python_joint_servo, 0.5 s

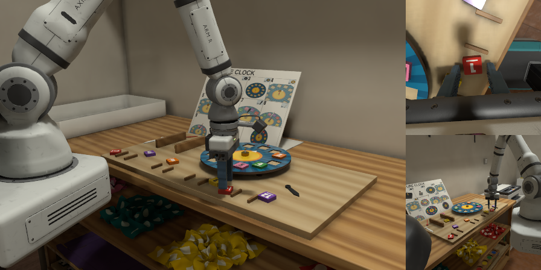R joints 49 35 126 0 19 36, 336 -314 851, 1 -1 -100, -99 -10 0, 42. Torso joints 533. Base. Camera -443 -612 1201, 88 40 -27, 41 -91 -3
arm.servo_j([0.849, 0.603, 2.201, -0.003, 0.327, 0.622])
arm.gripper.move(0.042)
torso.move(0.533)
base.move(0.000, 0.000, 0.000)

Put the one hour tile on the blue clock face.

arm.servo_j([0.847, 0.645, 2.193, -0.004, 0.293, 0.625])
